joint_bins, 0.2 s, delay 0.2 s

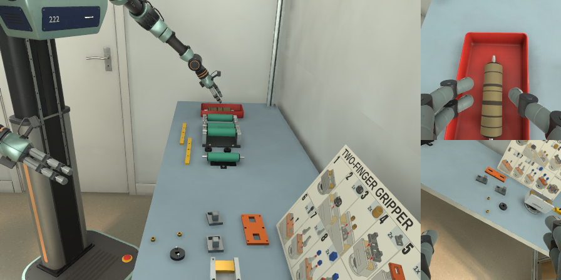R joints -50 67 117 32 1 74, 386 -326 1004, 71 42 -56, 68 -60 41, 126, tips 0 -75 146, 12 74 147, -12 74 147. L joints -34 64 62 71 -14 96, 291 769 894, 43 37 -82, 49 -86 -13, 42, tips 0 30 146, 12 -29 147, -12 -29 146. Torso joints 884. Base. Camera 989 -798 1406, -39 83 -41, 90 44 3

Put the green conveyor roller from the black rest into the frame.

128 128 128 129 128 127 255 128 128 128 128 128 128 128 128 128 113 141 145 76 128 199 86 128 128 128 128 128 128 128 128 128 128 128 128 128
